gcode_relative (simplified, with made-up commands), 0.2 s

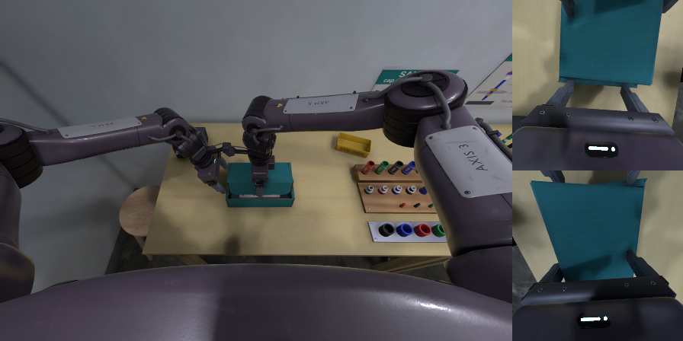R 479 -10 903, 2 0 -100, 100 0 2, 107. L 487 112 884, 0 -36 -93, -100 0 0, 89. Base. Head 0 58. Camera 119 1 1527, 53 0 -85, 0 -100 0

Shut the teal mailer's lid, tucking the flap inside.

T1 G91 G1 X-14.2 Y-0.1 Z-3.2 A0.0 B0.3 C0.3 S109.7
T2 G91 G1 X0.4 Y0.0 Z-0.2 A0.0 B0.0 C0.0 S90.0
